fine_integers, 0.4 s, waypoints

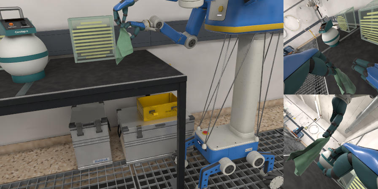R 608 -164 1017, 70 12 -71, 70 11 71, 30, tips 15 24 124, 21 70 126, 4 69 126. L 632 -86 1094, 0 -21 -98, -100 1 0, 0, tips 13 -42 125, 22 -49 125, 3 -47 125. Base. Camera 818 1095 1172, -21 -90 -37, -97 25 -6
60787,-16420,101697,16292,19212,8022,3001,1545,2419,12436,2094,6952,12554,448,6889,12570,63188,-8572,109366,21007,-21216,2238,0,1340,-4167,12543,2207,-4948,12543,326,-4750,12530,0,0,0

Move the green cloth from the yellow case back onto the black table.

60520,-16775,101942,16289,19211,8026,3616,1542,2100,12434,2094,7245,12542,448,7296,12572,63182,-8591,109358,21007,-21218,2229,0,1832,-7230,11194,1834,-2917,11581,491,-3970,12038,1,-1,0
